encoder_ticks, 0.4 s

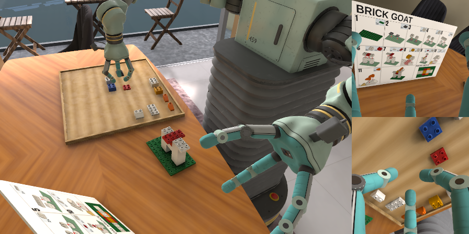R joints 98 49 -110 96 -112 91 1, 515 -297 844, 0 0 -100, -95 -30 0, 35, tips 0 -29 145, 21 12 145, -20 12 145. L joints -37 97 38 130 -161 54 23, 538 398 1049, 92 -2 -39, 30 -57 76, 142, tips 0 82 147, 71 -41 147, -71 -41 147. Torso joints 288. Base. Camera 718 524 1345, -38 -66 -65, -88 47 4
3167,2600,800,3137,771,3079,2061,35,0,-29,145,21,12,145,-20,12,145,1628,3156,2475,3530,216,2658,2315,142,0,82,147,71,-41,147,-71,-41,147,288,0,0,2048

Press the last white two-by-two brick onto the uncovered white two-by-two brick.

3142,2677,795,2997,785,3073,2034,44,0,-30,147,27,15,147,-27,15,147,1628,3157,2475,3530,215,2658,2315,142,0,82,147,71,-41,147,-71,-41,147,288,0,0,2048
